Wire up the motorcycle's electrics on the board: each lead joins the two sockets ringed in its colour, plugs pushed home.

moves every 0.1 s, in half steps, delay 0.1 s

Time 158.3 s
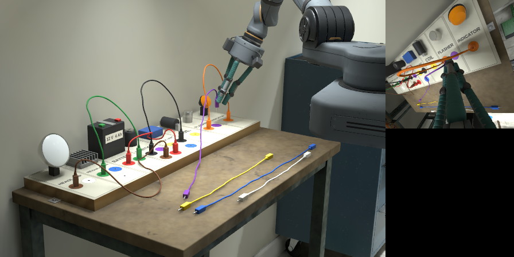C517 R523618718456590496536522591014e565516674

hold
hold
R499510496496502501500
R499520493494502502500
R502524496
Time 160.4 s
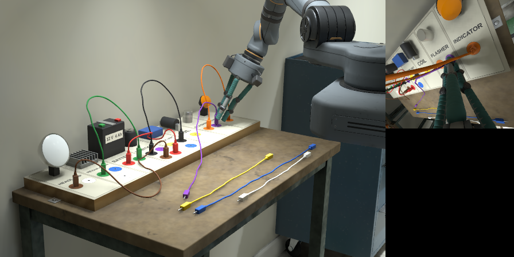C517 R523631717454589495536524590014e564526678

R499524499
hold
hold
R500510497
R501500499497498497510
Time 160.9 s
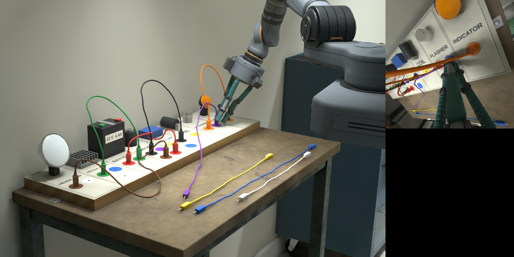C517 R523632717454589495536524590014e564527679

R501498499499498499509
hold
hold
hold
hold
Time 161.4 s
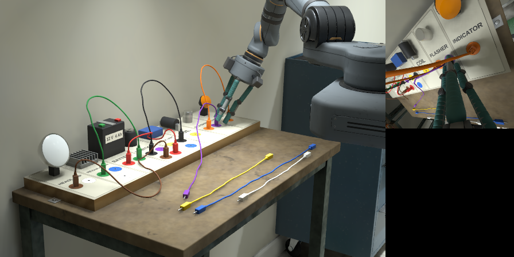C517 R523632717454589495536524590023e564527679

R504474502
R511444501
R521412500496498498500
R522396494490496498500
R516392475482492498500
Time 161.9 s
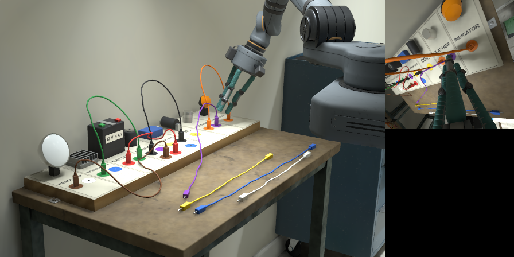C517 R525621717455589494535524590023e566519676

R507404451473486497500
R490432420468484497500
R475466397468484497500
R464490382466484498500
R462500379466484498500
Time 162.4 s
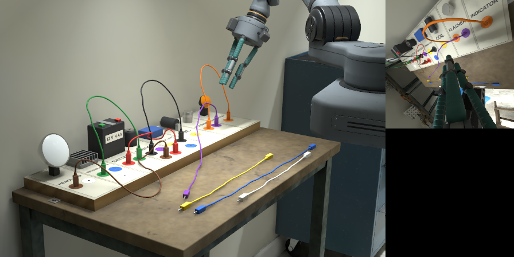C517 R525600702459586470527543586023e567510673

R463510380468484497500
R464516382468484497500
R463520383468482497500
R463524386468484497500
R464530387468484497500
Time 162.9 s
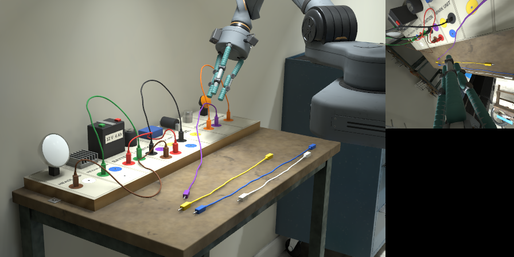C517 R515602670468574441517566574023e556512670

R465536392470486497500
R465540392470484497500
R468546395470486497500
R468552398473488497500
R472556402477490499500
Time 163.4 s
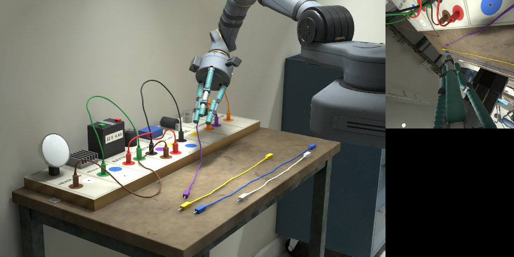C517 R505612641480555419510584554023e540527668

R475554412486494499500
R481550428
R488540444
R492530461
R497516481
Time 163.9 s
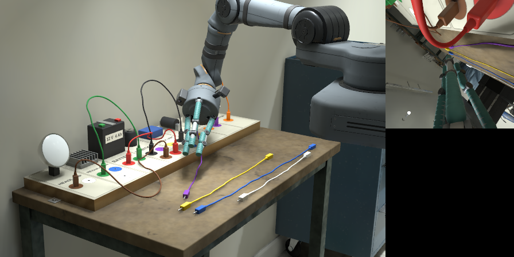C517 R499626619485545412508589544023e527541663

R500506494
hold
hold
R497508479
R495516456
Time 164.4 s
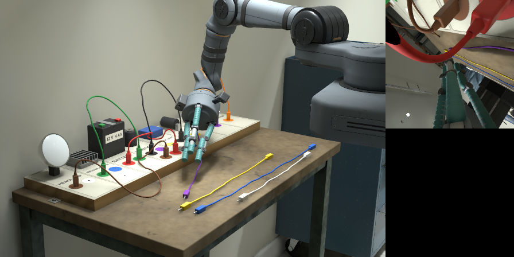C517 R499628616484546412508589545023e526542662

R494524439
R494528436
R495532437
R495534446
R495532459
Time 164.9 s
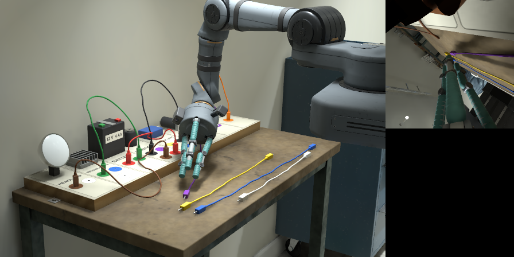C517 R497635601484546412508589545023e519545655

R497528473
R499520487
R500512494501502501476
R499506499
R500506497
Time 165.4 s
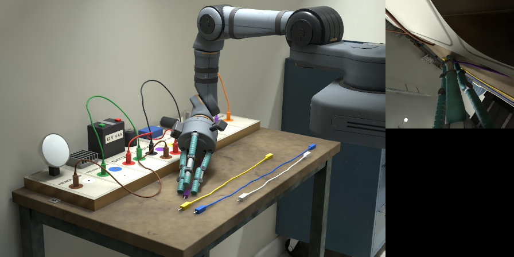C517 R497641595484545412508589545023e516550652

hold
R497502497
hold
hold
hold
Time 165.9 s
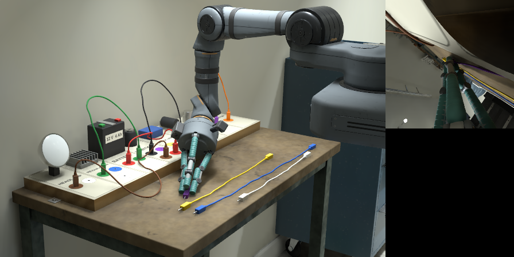C517 R497642594483546413508589545014e516550652

hold
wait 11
R501478504501500499500
R502452509503498497500
R505430520511496488500
R507418534521492479500
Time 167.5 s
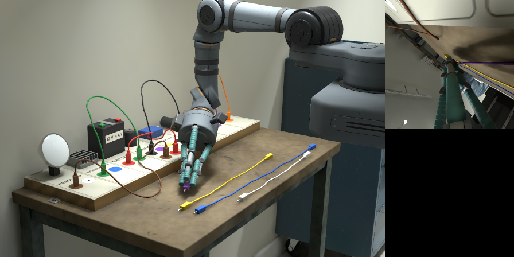C517 R497635596485548414509588547014e516544652

R507420550531486475500
R511428560538482474500
R512442567542480478500
R513454574546478483500
R511466576549478489500
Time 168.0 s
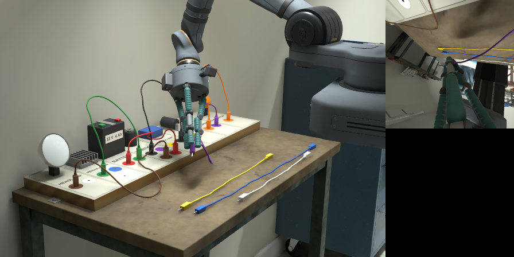C517 R500616611507575434517564575014e518513641

R507476571550478493500
R500482569552478499500
R493488565554480503500
R485492559553482506500
R480494553555484507500
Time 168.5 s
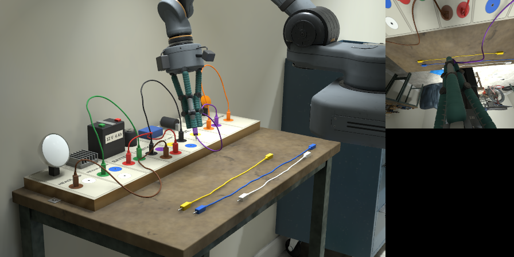C517 R500611629516596477503523597014e522498627

R473496548556484512500
R469498541554486513500
R470500532549490513500
R470502527545492514500e482496438
R463504530540492515500e473508449
